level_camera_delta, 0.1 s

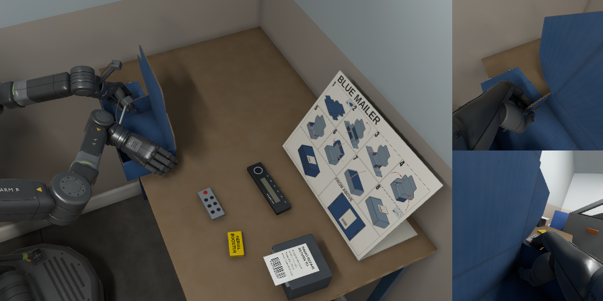R -169 1044 798, 60 79 7, 63 -42 -66, 27, tips 15 26 125, 21 67 126, 4 68 125, -13 68 122, -28 70 109. L -299 1039 1011, 56 81 -15, 14 -28 -95, 9, tips 16 -37 122, 19 -61 124, 4 -60 124, -12 -58 121, -28 -61 109. Base. Camera 1941, 0 78 62, 100 0 0

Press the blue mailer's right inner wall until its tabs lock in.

R496495498504501502504t500498500i500502500m500502501r500503500l501503500 L501500501500500500511t499507502i501494501m500495501r500493500l500493500 B500500500
